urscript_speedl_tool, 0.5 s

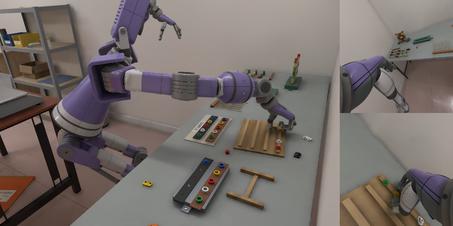R 417 530 879, 0 100 0, 99 0 -12, 12, tips 17 28 107, 17 66 108, 6 43 74, -10 40 66. L -15 232 1539, 0 100 0, -99 0 -13, 96, tips 15 12 123, 21 -106 124, 4 -106 125, -13 -107 122. Camera 541, -3 43 90, 100 6 0

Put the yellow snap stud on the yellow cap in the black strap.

speedl(in_tool([0.000, 0.000, 0.000, 0.00, 0.00, 0.00]), a=5) # right
rq_move(245) # right
set_thumb([0.000, 0.010, 0.000]) # right
set_index([0.002, -0.014, 0.001]) # right
set_middle([0.000, 0.000, 0.000]) # right
set_ring([0.000, 0.000, 0.000]) # right
speedl(in_tool([0.000, 0.000, 0.000, 0.00, 0.00, 0.00]), a=5) # left
rq_move(0) # left
set_thumb([0.000, 0.000, 0.000]) # left
set_index([0.000, 0.000, 0.000]) # left
set_middle([0.000, 0.000, 0.000]) # left
set_ring([0.000, 0.000, 0.000]) # left
